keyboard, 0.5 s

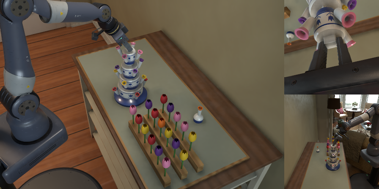R -63 760 1074, 45 86 22, -43 0 90, 21. Base. Camera 1075, 0 70 71, 100 0 0

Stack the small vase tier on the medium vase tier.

> d1 f12 k1 x9
